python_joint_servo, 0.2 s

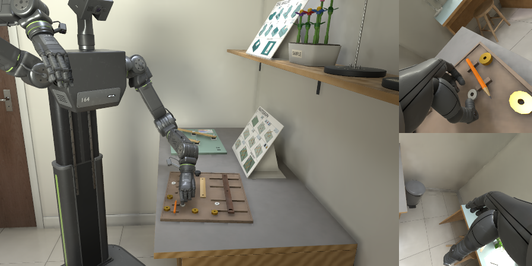R joints -1 122 23 116 -74 62 -140, 453 -307 529, 0 0 -100, 100 0 0, 81, tips 13 -10 103, 18 89 104, 3 90 105, -11 90 102, -24 88 86. L joints 17 22 -32 85 42 -54 -26, 499 111 23, 0 0 -100, -67 74 0, 17, tips 14 -19 91, 14 -60 91, 5 -37 63, -8 -34 55, -18 -33 50. Torso joints 864. Base. Camera 1264 -676 657, -63 72 -30, 74 67 3
right.servo_j([-0.026, 2.136, 0.405, 2.030, -1.299, 1.087, -2.452])
right.gripper.move(0.081)
right.move_thumb(0.013, -0.010, 0.103)
right.move_index(0.018, 0.089, 0.104)
right.move_middle(0.003, 0.090, 0.105)
right.move_ring(-0.011, 0.090, 0.102)
right.move_little(-0.024, 0.088, 0.086)
left.servo_j([0.290, 0.386, -0.554, 1.484, 0.741, -0.949, -0.456])
left.gripper.move(0.017)
left.move_thumb(0.014, -0.019, 0.091)
left.move_index(0.014, -0.060, 0.091)
left.move_middle(0.005, -0.037, 0.063)
left.move_ring(-0.008, -0.034, 0.055)
left.move_little(-0.018, -0.033, 0.050)
torso.move(0.864)
base.move(0.000, 0.000, 0.000)

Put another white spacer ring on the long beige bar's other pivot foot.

left.servo_j([0.288, 0.369, -0.564, 1.421, 0.748, -0.899, -0.493])
left.move_thumb(0.014, -0.018, 0.091)
